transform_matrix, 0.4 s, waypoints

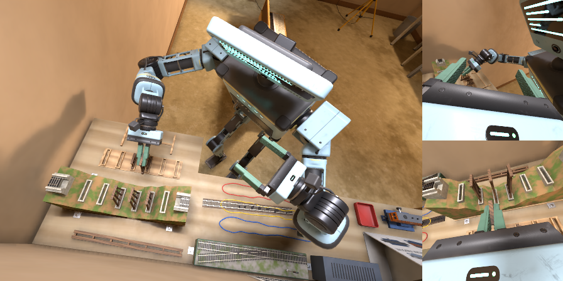R 615 -100 139, 62 53 -58, 64 -77 -1, 7. L 421 163 392, 8 -99 -7, -99 -7 -8, 110. Base. Camera 694 196 837, -42 -25 -87, -72 68 15
right matrix: 0.444 0.644 0.623 0.615 0.368 -0.765 0.528 -0.100 0.817 -0.005 -0.577 0.139; gripper: 0.007
left matrix: -0.073 -0.994 0.076 0.421 -0.075 -0.071 -0.995 0.163 0.995 -0.078 -0.069 0.392; gripper: 0.110
base: 0.000 0.000 0.000

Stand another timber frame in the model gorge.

right matrix: 0.437 0.644 0.628 0.747 0.365 -0.765 0.531 -0.128 0.822 -0.003 -0.569 0.154; gripper: 0.000
